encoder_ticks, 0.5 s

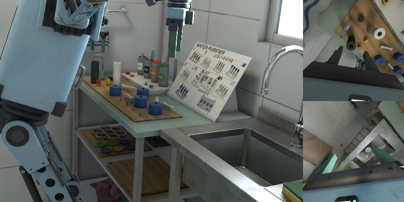R joints 9 110 27 126 -64 91 -112, 333 -371 353, 0 0 -100, 42 91 0, 110. L joints 127 118 -105 117 -97 94 42, 230 589 187, 1 0 -100, 66 -75 1, 62. Torso joints 464. Base. Camera -30 -1491 543, 25 93 -28, 97 -24 6
2150,3302,2355,3483,1316,3083,771,110,3491,3391,852,3382,945,3112,2521,62,464,0,0,2048

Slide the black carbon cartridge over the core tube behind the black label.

2162,3300,2359,3483,1320,3091,773,110,3471,3407,817,3383,924,3059,2511,62,461,0,0,2048
